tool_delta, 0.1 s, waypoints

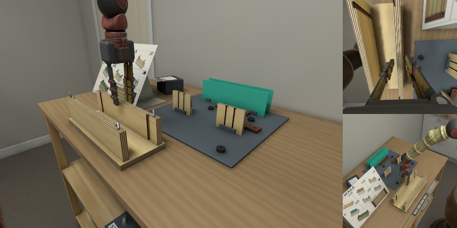R -166 208 617, -2 100 2, 73 0 69, 36. Base. Camera 325, -1 40 92, 100 1 0

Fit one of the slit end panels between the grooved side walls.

R491549466500500500500
